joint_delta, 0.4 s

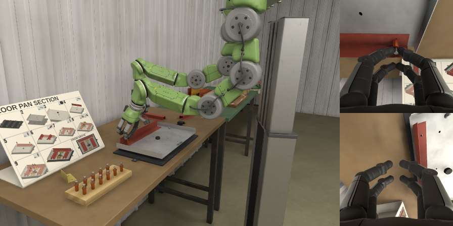R joints -1 3 49 55 129 136 -17, 548 -194 971, 0 0 -100, -84 55 0, 12, tips 18 -14 147, 18 14 146, -18 14 147, -18 -14 147. L joints -17 -8 39 73 29 -95 -65, 561 49 928, 39 -13 -91, 34 94 2, 3, tips 19 9 147, 18 -10 147, -18 -7 146, -18 6 146. Torso joints 825. Base. Camera 212 1151 1352, 12 -96 -27, -99 -13 2

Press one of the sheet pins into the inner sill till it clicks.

Rt500500500i500500500m500501499r500500500 L501499493498496512494497t500491496i500512495m500509496r500491496 B500500500
